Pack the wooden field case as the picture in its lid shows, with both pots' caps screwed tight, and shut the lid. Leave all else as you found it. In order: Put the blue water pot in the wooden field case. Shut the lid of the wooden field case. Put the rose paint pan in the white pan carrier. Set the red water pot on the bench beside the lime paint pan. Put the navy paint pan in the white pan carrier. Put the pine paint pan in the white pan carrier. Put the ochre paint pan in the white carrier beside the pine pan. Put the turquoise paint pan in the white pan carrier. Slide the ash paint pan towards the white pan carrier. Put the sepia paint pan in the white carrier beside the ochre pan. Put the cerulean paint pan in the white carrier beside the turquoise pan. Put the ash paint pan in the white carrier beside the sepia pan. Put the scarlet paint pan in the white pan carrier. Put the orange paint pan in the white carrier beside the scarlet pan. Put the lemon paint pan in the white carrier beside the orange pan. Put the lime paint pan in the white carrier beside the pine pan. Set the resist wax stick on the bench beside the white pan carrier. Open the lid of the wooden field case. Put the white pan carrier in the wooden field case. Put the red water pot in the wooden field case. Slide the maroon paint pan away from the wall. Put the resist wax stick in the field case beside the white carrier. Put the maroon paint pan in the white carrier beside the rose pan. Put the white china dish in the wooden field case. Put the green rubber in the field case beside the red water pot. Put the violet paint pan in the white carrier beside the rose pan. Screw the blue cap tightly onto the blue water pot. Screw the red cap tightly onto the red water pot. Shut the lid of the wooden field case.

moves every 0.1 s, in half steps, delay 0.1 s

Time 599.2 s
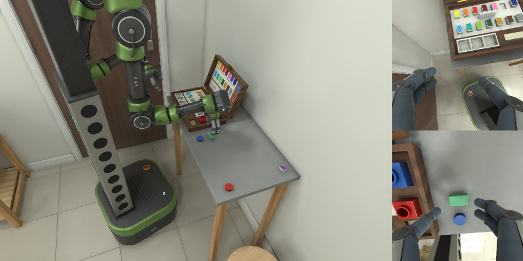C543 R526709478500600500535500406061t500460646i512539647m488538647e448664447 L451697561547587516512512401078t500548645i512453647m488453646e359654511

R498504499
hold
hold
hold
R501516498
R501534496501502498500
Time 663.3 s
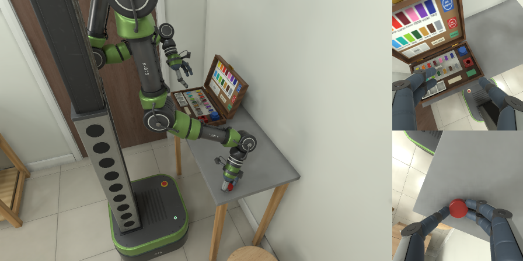C543 R542720398502600503559497581027t500478644i512523646m488521646e474627406 L494660515550587504487512402078t500548645i512453647m488453646e393618490

Rt500515495i500486496m500486496
R498486506500498500500 L499508513501500503500
R494464513498492499500i500487496 L501522533501500507500
R488448538498478499500 L503540560503498512500
R482444573498458499500t500514495m500487496 L505558585505498518500
R475452604500440500500 L506568603509496519500
R469464624500428500500t500514496 L506574612512496518500
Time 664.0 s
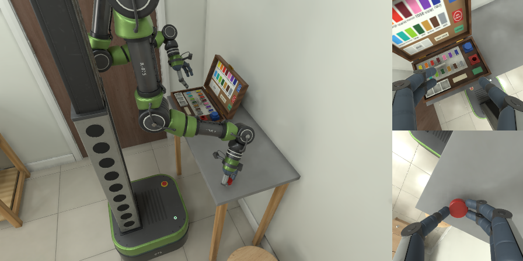C543 R540712406502600502546498589027t500478644i512523646m488521646e466627405 L495667526543590506486513402078t500548645i512453647m488453646e404622491

R465476631500424500500 L505576611513496516500
R465484633500424500500 L505578609515496515500
R465486633500424500500 L504582602513498516500
R465488631502422501500 L505586594511498520500
R465488631502422501500t500513496i500488497m500488497 L504580576507498520500
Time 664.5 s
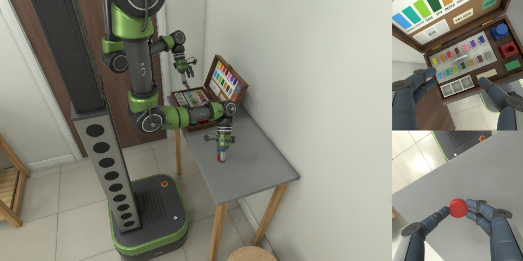C543 R533707433501600501492499600027t500478645i512522646m488521646e464627403 L496685549532594515486520403078t500548645i512453647m488453646e419626500

R467490634501422503500i500489497 L502568551500498520500
R467490634502422501500 L500546526498498514500
R467490634501422503500t500512496m500489496 L498524510
R465488633504424502500 L497508501
R465488633504424502500t500511497i500490497m500490497
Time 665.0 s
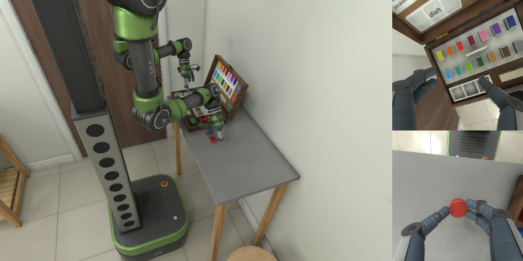C543 R526705462499600500439499580027t500477645i512522646m488521647e469627408 L496696558521597515485519403078t500548645i512453647m488453646e426627507

R465488633504422502500 L499498497500500500500
R467488634501422503500
R467488632501424503500
R468488630503426503500
R472492612504434502500
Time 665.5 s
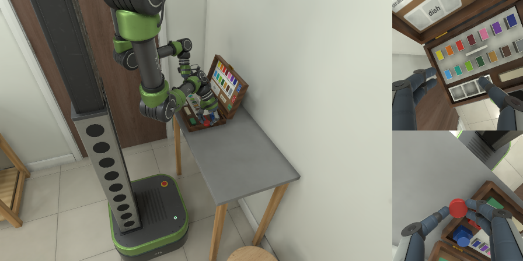C543 R519703490497600500406498535027t500477645i512522646m488521646e473626420 L496696558521597515485519403078t500548645i512453647m488453646e426627507

R476498586504450502500
R484504552502468501500
R492508525 L499498497
R497508507502494501500
R500504500
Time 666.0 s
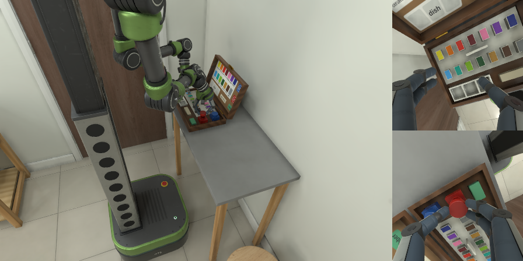C543 R515703505497600499400497506027t500477645i512522646m488521646e474624427 L496696558521597515485519403078t500548645i512453647m488453646e426627507

hold
hold
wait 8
L500498496
hold
hold
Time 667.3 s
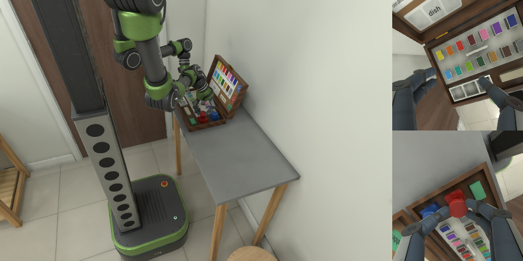C543 R516704505496600500400496506027t500477645i512522646m488521646e474624427 L497696558521597515485519403078t500548645i512453647m488453646e426627507

hold
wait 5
R499508497
R498518495
R498524495
R498524495
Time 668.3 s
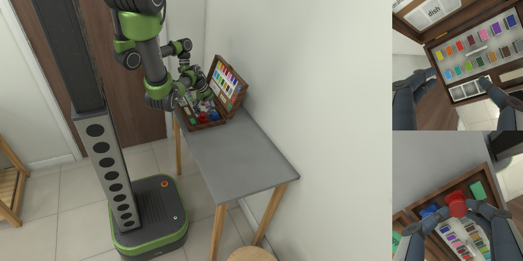C543 R515706505496600500400496506027t500477645i512522646m488521646e474624427 L497696558521597515485519403078t500548645i512453647m488453646e426627507

R499518497
R499512497501504498500
R499506497501524498500
R499504497500552500500
R499504497500584500500
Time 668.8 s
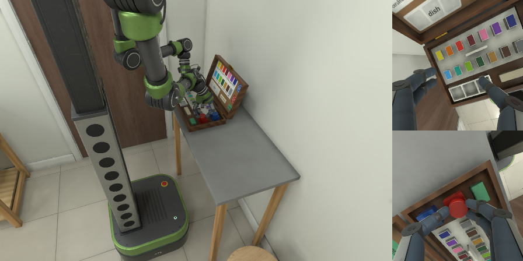C543 R515709505497600501401497513027t500477645i512522646m488521646e475624430 L496696558521597515485519403078t500548645i512453647m488453646e426627507

R499502497500606500500 L501500498
R497500497500620500500
R497500497500626500500
R497500497499628502500
R497500497497628501500
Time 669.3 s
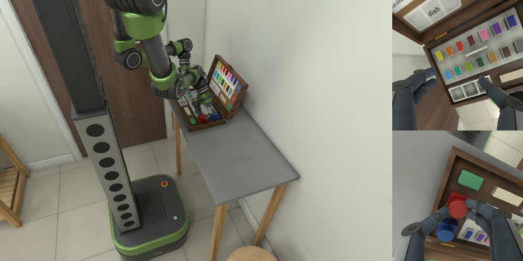C543 R516709505499600504440496580027t500477645i512522646m488521646e480619442 L497697558521597515485519403078t500548645i512453647m488453646e426627507

R500500496497626501500
R500500496497626501500 L499498497
R500500496499626502500
R499500497499628502500
R499498497501628503500
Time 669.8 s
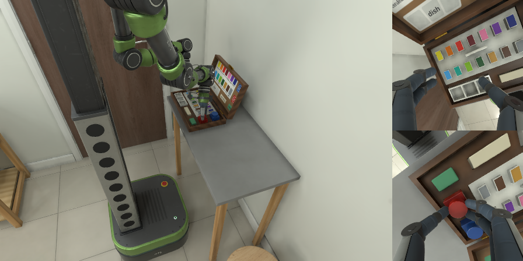C543 R516709504502600503529496596027t500477645i512522646m488521646e488614449 L497697558521597515485519403078t500548645i512453647m488453646e426627507

R499500497501628503500
R500500496502626501500
R499500497500626500500
R499500497500626500500
R499498497502628501500
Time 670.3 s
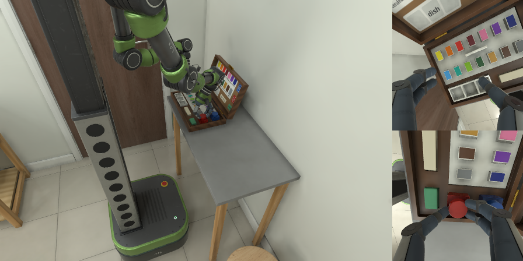C543 R516709504504600501594496534027t500477645i512522646m488521646e489617442 L497697558521597515485519403078t500548645i512453647m488453646e426627507

R499500497502628501500
R499500497502628501500
R499500497502626501500
R499500497503626499500
R499500497503626499500
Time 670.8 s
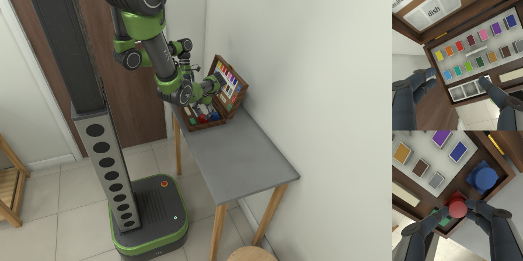C543 R515709504502600497583496445027t500477645i512522646m488521646e482623428 L497697558521597515485519403078t500548645i512453647m488453646e426627507

R499500497501628498500
R500500496501628498500
R499500497502624496500
R499500497502610496500i500492498m500492498
R499500497503590497500
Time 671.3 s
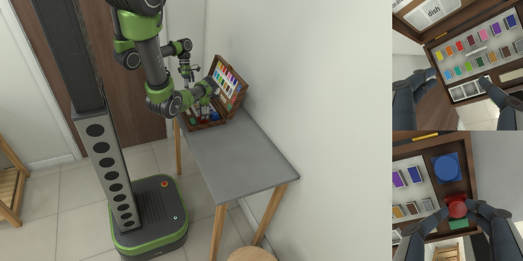C543 R515709504499600495505495400027t500477645i512522646m488521646e474626418 L497697558521597515485519403078t500548645i512453647m488453646e426627507

R499500497503558497500
hold
hold
hold
Rt500511497
